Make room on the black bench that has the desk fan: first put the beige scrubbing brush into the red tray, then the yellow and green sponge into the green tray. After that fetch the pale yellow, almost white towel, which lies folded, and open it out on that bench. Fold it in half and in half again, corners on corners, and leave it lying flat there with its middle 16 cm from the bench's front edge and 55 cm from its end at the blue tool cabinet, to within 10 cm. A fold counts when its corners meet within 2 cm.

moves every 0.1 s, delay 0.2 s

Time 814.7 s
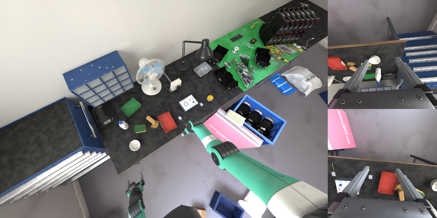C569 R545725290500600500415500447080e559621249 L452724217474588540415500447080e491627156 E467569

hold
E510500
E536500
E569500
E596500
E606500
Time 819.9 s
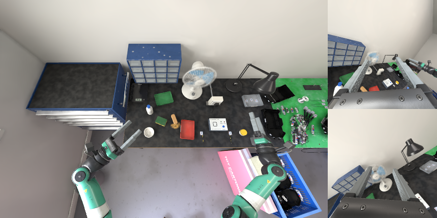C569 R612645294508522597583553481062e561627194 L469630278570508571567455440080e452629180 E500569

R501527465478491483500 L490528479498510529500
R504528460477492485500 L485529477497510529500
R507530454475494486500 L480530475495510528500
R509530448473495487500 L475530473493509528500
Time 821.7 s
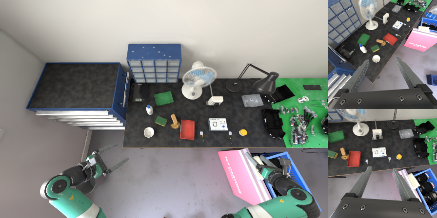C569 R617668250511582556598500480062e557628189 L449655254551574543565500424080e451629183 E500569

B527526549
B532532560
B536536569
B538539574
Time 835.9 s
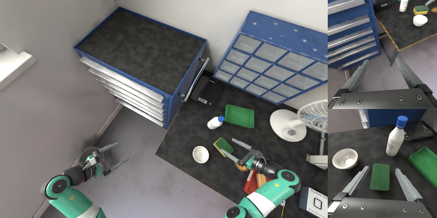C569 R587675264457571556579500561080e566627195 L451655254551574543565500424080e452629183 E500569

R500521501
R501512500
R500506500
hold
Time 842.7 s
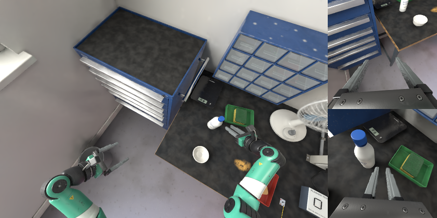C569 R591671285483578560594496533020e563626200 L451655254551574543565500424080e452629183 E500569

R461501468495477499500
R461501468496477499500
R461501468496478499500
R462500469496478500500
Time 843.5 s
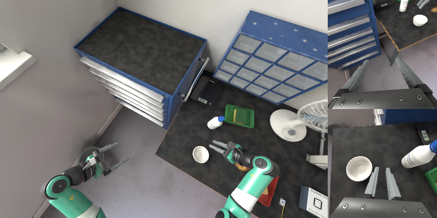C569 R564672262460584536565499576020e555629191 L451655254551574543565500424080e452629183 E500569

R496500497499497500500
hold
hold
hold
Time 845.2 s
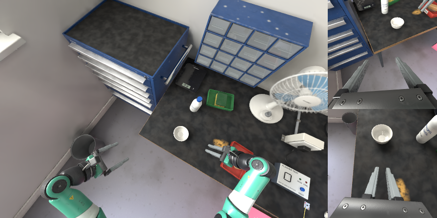C568 R565673254458585532560500580020e560630184 L455656252552574542563499423080e457630178 E500569

B459462501
B464467500
B471474500
B478481500
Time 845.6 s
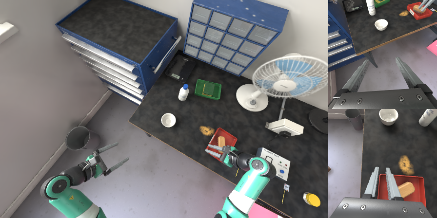C569 R561668253458585531560500580020e556625184 L451651249552574543564499423080e454625177 E500569

B487488500
hold
hold
hold
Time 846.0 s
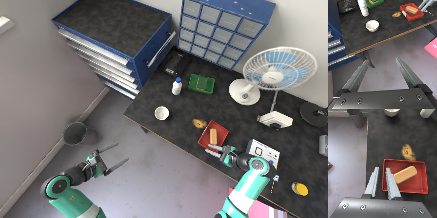C569 R560673259457585531559500581020e555630191 L451656254551574543565499424080e452630183 E500569

hold
hold
hold
R500501500
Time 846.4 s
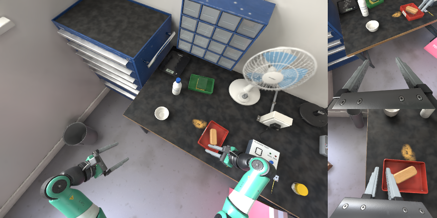C569 R560673260457585531559500581020e554630192 L450656255551574543565500424080e452630184 E500569

R501506501
R502512502
R502520503
R503525503
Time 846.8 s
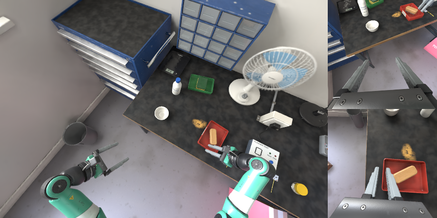C569 R560675260457585531559500581020e554630192 L450656255551574543565500424080e452630184 E500569

R502526501
R501523500
R500518500
R500512500
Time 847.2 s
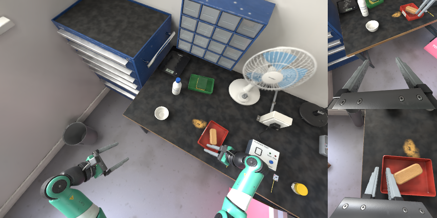C569 R561683261457585531559500581020e555630192 L450656255551574543565500424080e452630184 E500569

R500507500
hold
hold
R500500500500499500496
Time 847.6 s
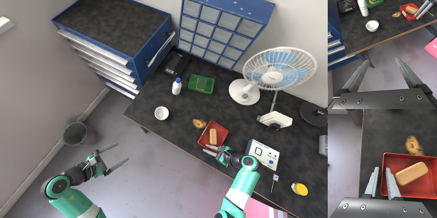C569 R561687261457585531559500581020e555630192 L450656255551574543565500424080e452630184 E500569

hold
hold
R500499500500500500496
hold
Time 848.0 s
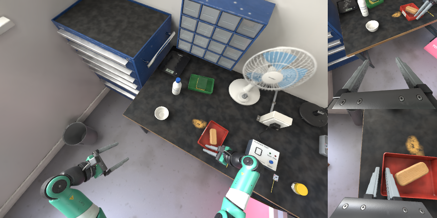C569 R561687261457585531558500582016e555630192 L450656255551574543565500424080e452630184 E500569

R500500500500500500497
hold
R500500500500500500497
hold
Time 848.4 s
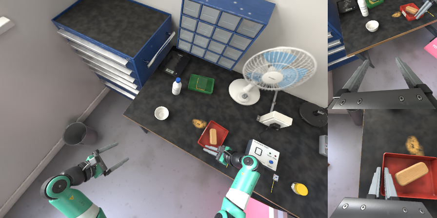C569 R561687261457585531558500581010e555630192 L450656255551574543565500424080e452630184 E500569

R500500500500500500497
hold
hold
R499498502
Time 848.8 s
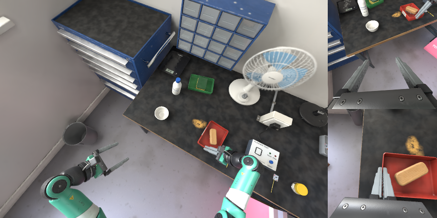C569 R561687261457585531558500581002e555630192 L450656255551574543565500424080e452630184 E500569

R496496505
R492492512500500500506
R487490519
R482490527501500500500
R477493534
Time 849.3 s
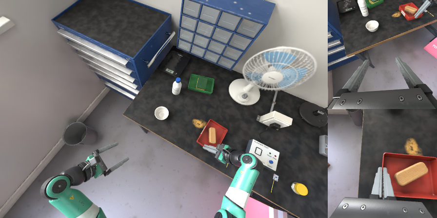C569 R558685264457585530558500581003e555630194 L450656255551574543565500424080e452630184 E500569

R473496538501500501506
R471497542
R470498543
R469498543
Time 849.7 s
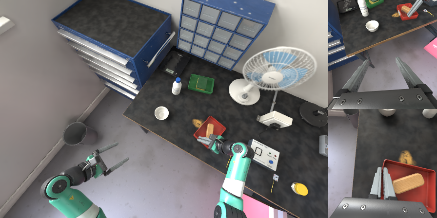C569 R549683277457585531558500582006e556628202 L450656255551574544565500424080e452630184 E500569

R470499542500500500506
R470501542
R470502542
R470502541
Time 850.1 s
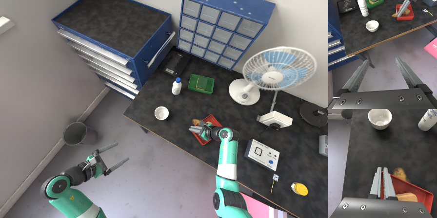C569 R538682293457585530558500582006e555624215 L450656255551574544565500424080e452630184 E500569

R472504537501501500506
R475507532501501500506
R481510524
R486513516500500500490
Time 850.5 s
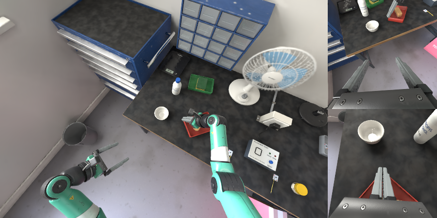C569 R528682307457585531558500581000e552617229 L450656255551574544565500424080e452630184 E500569

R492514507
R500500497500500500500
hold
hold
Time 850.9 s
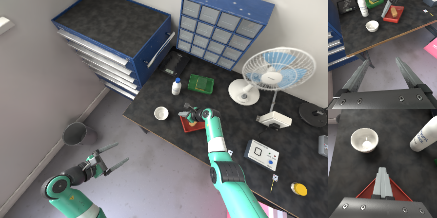C569 R525682312456584532558499581000e551613234 L450656255551574544565500424080e452630183 E500569

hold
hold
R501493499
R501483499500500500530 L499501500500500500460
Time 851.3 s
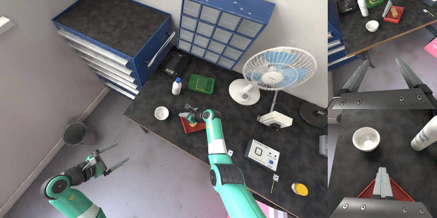C569 R525682311456584532558499581000e552614233 L450656255551574543565500424080e452630184 E500569

R502470496 L494502502500499500460
R504463490 L486505504500498501460
R509466478501501501500 L471510508499496502460
R514474468501501503500 L457515511498494503466
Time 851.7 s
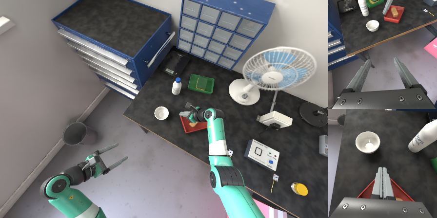C569 R526673309457584532558499581015e552616230 L448656255551574544566500425054e451630185 E500569

R518482459502501504500 L445518511498492503500
R519487455502501504500 L438519509497491504500
R520489452502501503500 L435519505497491504500
R521490451502502503500 L433518501497491505500
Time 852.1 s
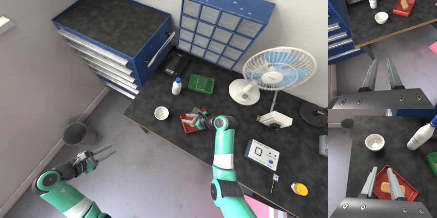C569 R532665297454582535560499580030e554624216 L430662259545577546572500431020e444630191 E500569

R521490451502501504500 L433517496497491504500
R521490450502501504500 L433515490496491504500
R521490450502501504500 L434514485496491504500
R521489451502502503500 L434512480495492504500
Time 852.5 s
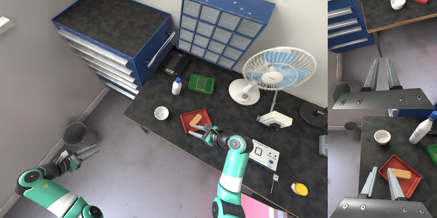C569 R540661279452579538562499579030e554629200 L407668258537580548579500438020e433627196 E500569

R520490452502502503500 L438511476496492503500
R519490455501501503500 L444509474496493503500
R515493464501501503500 L456507477496494502500
R511495475 L469504483497496502500
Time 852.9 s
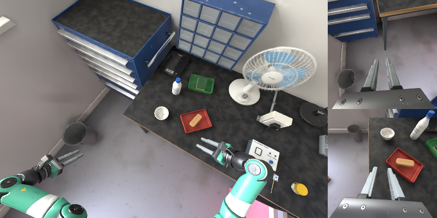C569 R547657262450576542564500577030e551630187 L385672250530583547584500446020e420623198 E500569

R506498486 L483502491
L493501496
hold
hold
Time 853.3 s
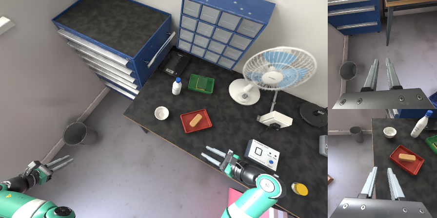C569 R550656255449574543564500577030e549630184 L377673246527585546586500449020e415620197 E500569

hold
B500498498
B501491491
B502482480
B503472469
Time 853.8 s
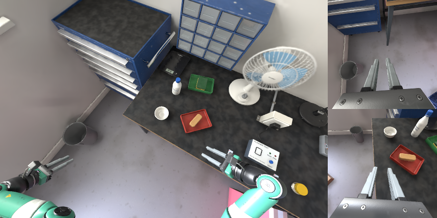C569 R550656255449575543564500577030e550630184 L377673246527585546586500449020e417621198 E500569

R502499501 B503462459
B503454451
B503447443
B503441437
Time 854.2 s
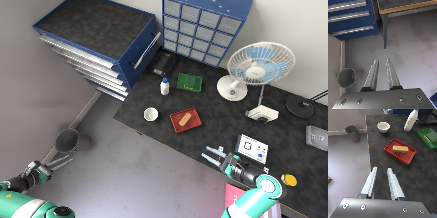C569 R555654254450575544567500574030e554628183 L381671251529585545584500446020e422618203 E500569

B503435431
B504432427
B504430425
B503430424
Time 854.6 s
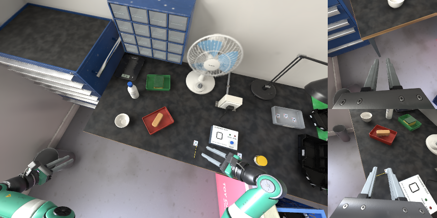C569 R559659251451574545568500573030e558634179 L385677251529585544583500444020e426624203 E500569

B502430425
B503432427
B503436431
B503441436
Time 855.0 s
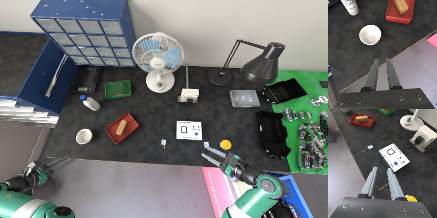C569 R562657254451574545568500574030e561631182 L388675253529585544583500445020e428622205 E500569

B503447443
B503454451
B503462459
B503471469
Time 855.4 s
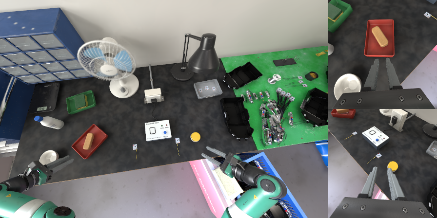C568 R559654255451575545567500574030e556628183 L385671253529585544584500445020e424618204 E500569

B502481479
B501491490
hold
hold
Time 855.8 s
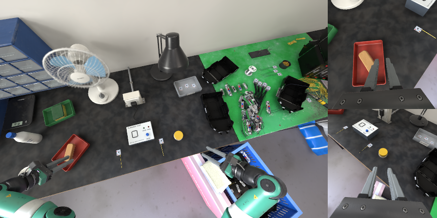C569 R551656253449575543565500576030e549631182 L377674246528585545585500448020e415621197 E500569

hold
hold
L501506501
L501512502500499500500
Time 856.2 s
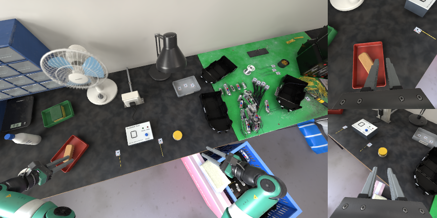C569 R551658254449575543564500576030e549632183 L377675245527585546586500448020e416622196 E500569

L502521502500498500500
L502526502
L502526501500498500500
L501523501
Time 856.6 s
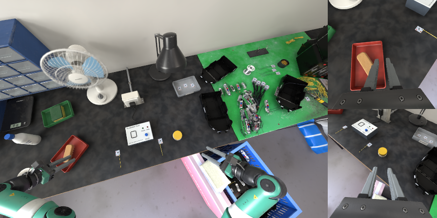C569 R551658254449575543564500576030e549632182 L378680246527585546586500450020e416622196 E500569

L500517500
L499512500
L499506500
hold
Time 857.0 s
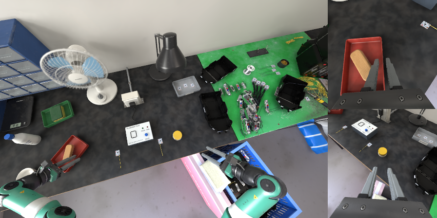C569 R551658254449575543564500576030e549632183 L378688246527585546587500451020e416622197 E500569

hold
L500501500500500500492
hold
L500500500
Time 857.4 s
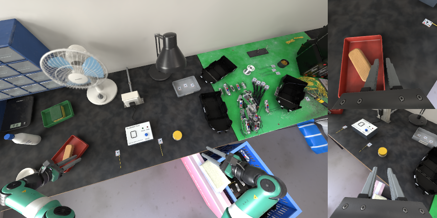C569 R551658254449575543564500576030e549632183 L378689246526585546587500451020e416622197 E500569

hold
L500500500500500500495
L500500500
L500500500500500500497
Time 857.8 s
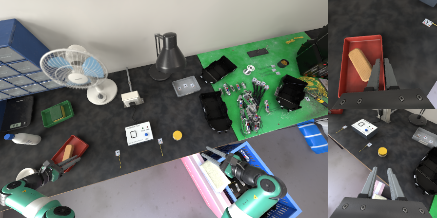C569 R551658254449575543564500576030e549632183 L378689246526585546587500451005e416622197 E500569

hold
L500499500
L500497500
L500493500
L500488500
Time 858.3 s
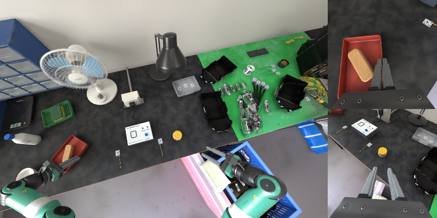C569 R551658254449575543564500576030e549632183 L378689246526585546587500451002e416622197 E500569

L500485500
L500485500
L499488500
L500493500
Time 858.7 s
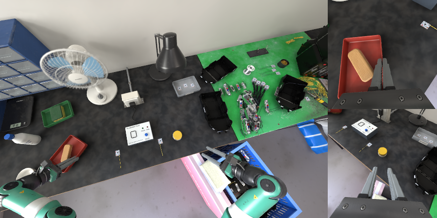C569 R551658254449575543564500576030e549632183 L378685246526585546587500451002e417623196 E500569

hold
L500499500
hold
hold
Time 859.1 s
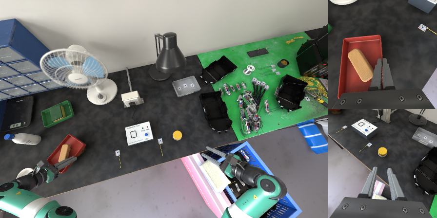C569 R551658254449575543564500576030e549632183 L378682246526585546587500451002e417623196 E500569

hold
L496500503500498500500
L492499507500494500500
L485499512500489501500
L480498517500484501500
L475499520500481501500
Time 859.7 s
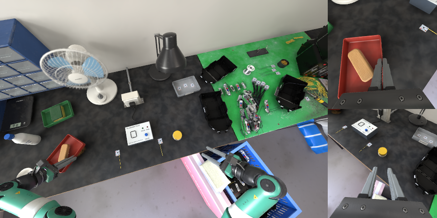C569 R550658254449575543564500576030e549632183 L376682247525585547589499454002e416622197 E500569

L473499522500480500500
L471500522501479500500
L470500522501478501500
L470502522500478501500
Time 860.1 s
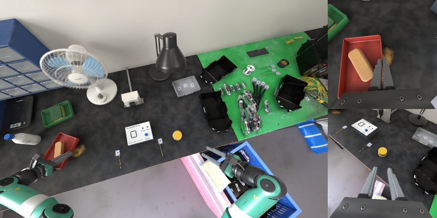C569 R551658254449575543564500576030e549632183 L368682254513585551597499476002e413620200 E500569

L471503522500479501500
L474505519500482501500
L479508515500486501500
L486511510500491500500
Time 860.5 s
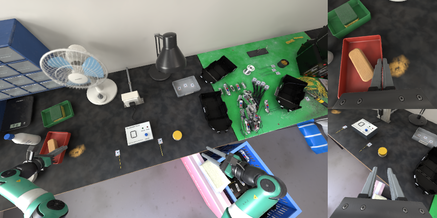C569 R550658254449575543564500576030e549632183 L357683262499585553600500502002e409616204 E500569

L492513506500495500500
L496511502500497500500
L498508500
L499504500
